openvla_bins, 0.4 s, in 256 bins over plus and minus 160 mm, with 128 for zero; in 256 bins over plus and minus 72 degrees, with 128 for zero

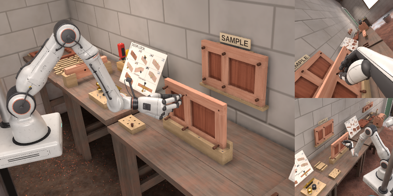R 143 -1 1634, 84 -19 52, 55 34 -77, 3, tips 22 54 176, 34 80 177, 9 78 177, -14 61 79, -31 59 72. Base. Camera 1044, -10 -88 -46

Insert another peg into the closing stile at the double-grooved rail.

135 128 132 128 128 128 0 128 128 128 128 128 128 128 128 128 128 128 128 128 128 128 128 128 128
